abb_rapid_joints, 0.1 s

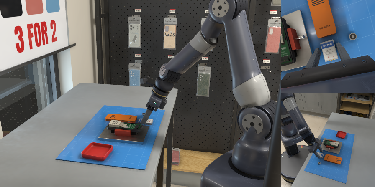R joints -1 29 105 31 27 121, 511 63 24, 36 25 -90, 56 -83 0, 50. Torso joints 431. Camera -278 862 518, 68 -66 -32, -70 -72 0
MoveAbsJ [-1.2,28.7,105.4,31.3,27.2,121.4], vmax, fine, tool0;
g_MoveTo 49.9;
Set_torso [431.2];

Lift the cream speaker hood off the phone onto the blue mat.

MoveAbsJ [-2.3,26.4,104.4,27.8,29.6,126.3], vmax, fine, tool0;
g_MoveTo 52.9;
